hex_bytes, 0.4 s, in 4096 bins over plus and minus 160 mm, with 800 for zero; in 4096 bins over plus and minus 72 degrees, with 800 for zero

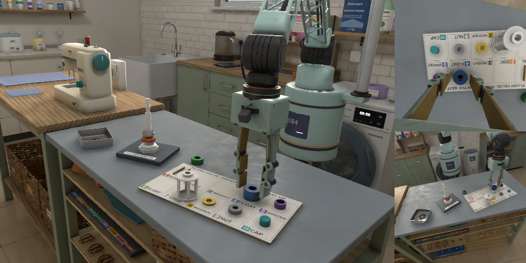R 160 426 805, 0 100 0, -70 0 72, 64. Camera 477, 1 33 94, 100 -3 0

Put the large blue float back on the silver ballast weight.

803801896800800800A28
